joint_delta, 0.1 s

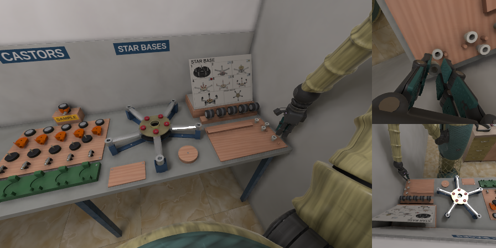R joints 162 32 -46 116 -17 -25 100, 431 -711 85, 5 -6 -100, 66 -74 7, 20. Torso joints 576. Base. Head -24 42. Camera 126 -35 624, 68 -30 -66, -41 -91 0

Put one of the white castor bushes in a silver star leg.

R499477546514486490488491 T502 B500500500 E501500
